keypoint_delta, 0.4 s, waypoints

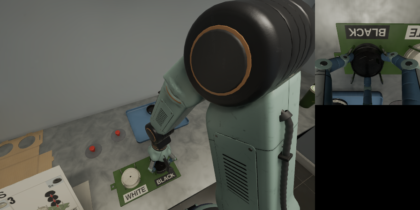R 8 638 270, 1 100 -1, -100 1 9, 66, tips 0 -41 146, 36 21 147, -36 21 147. Base. Camera 685, 0 71 70, 100 0 0

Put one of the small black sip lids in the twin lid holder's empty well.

R501518499494501501503500500t500499500i501501500m499500500 B500500500
